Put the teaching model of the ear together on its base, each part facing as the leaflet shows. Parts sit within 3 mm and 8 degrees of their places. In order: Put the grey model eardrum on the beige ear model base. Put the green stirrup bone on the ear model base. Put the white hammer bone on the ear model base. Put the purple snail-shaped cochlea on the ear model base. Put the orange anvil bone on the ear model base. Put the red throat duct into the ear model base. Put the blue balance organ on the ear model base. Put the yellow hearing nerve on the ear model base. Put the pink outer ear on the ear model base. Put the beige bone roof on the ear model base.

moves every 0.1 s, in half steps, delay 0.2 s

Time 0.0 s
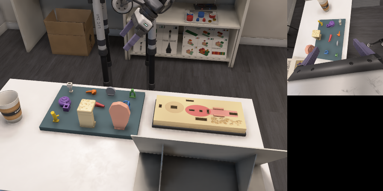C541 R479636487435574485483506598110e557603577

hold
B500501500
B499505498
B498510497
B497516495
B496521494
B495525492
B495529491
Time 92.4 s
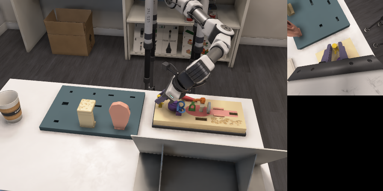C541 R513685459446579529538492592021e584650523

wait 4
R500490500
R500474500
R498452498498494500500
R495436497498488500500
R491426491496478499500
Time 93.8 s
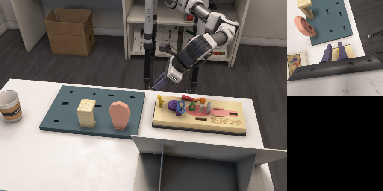C541 R509664456442581513515496599027e587640524

R470482477495462497540
R472484476495464497528
R474488478495464497500
R472490476495462497500
R472494476495462497500
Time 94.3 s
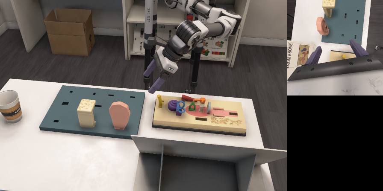C541 R501657449445583487477500597098e588633524

R472496478495464497500
R474498478495464497500
R476500478495462495500
R474500478497462494500
R474500480497462494500
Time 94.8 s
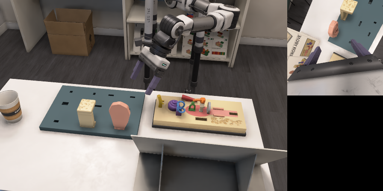C541 R493656443456584467445505584098e583625522

R474500480497462494500
R476502480499462494500
R476502480499462496500
R476502480499462496500
R476504480499464494500
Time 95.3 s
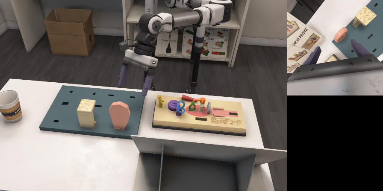C541 R487656438473585454422509562098e574618519

R475506482499464494500
R475510484501462494500
R477512483501464494500
R482516487501470496500
R486520490500476498500
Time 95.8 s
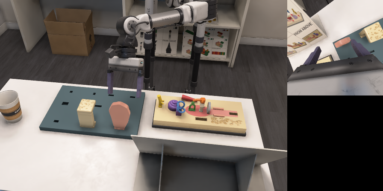C541 R480658433495586449406513532098e557614515

R493522495500486498500
R496522499500494498500
R500516500
hold
R500502500
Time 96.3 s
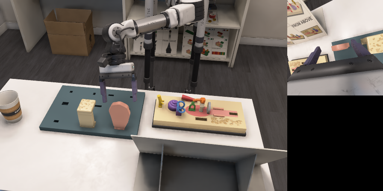C541 R477663431507586450402516514098e547616513

hold
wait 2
R500508500502498500500
R498520500
R496540499502500502500
R498554498502500502500
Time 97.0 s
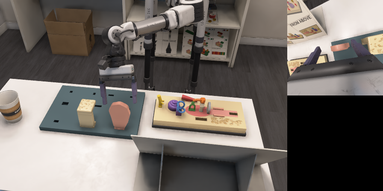C541 R477666431507586450402516513098e546617513

R500558500
R500554500
R500544500
R500536500
R500524500
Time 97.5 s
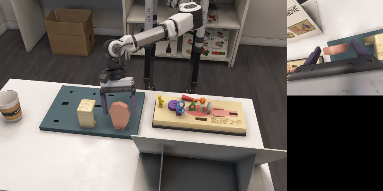C541 R477679430507587451402515513098e546623512

R500514500
hold
hold
R500500500500500500460
R500500500500500500460
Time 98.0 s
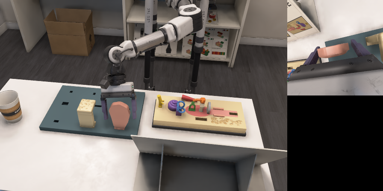C541 R477684431507587451402515513098e546625512

R500500500500500500460
hold
R500500500500500500460
R500500500500500500460
R500500500500500500490
R500500500500500500490
R500500500500500500490
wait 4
R500488500
R500474500
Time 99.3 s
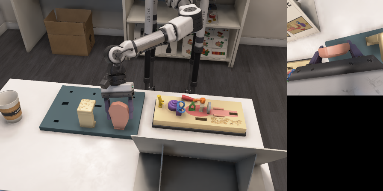C541 R477684431507587451402515513073e546625512

R502448500
R508424501
R527408504
R546406507
R568420509
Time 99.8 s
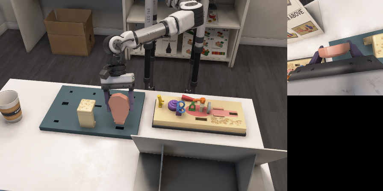C541 R478671431507587451402515513073e547621512

R587436510
R599456512
R607472513
R610486515
R612494514
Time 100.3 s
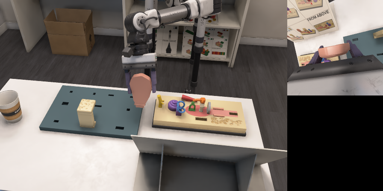C541 R503653434507587451402515513073e569609519

R612498514
R612500514e580508542
R612500514
R612500514
R610500515
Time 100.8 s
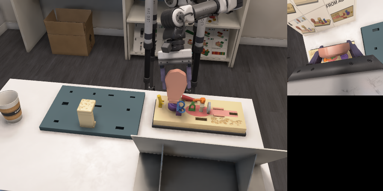C541 R530652437507587451402515513073e587609528

R610500515
R612502514
R612506514
R610512515
R605522513500500498500
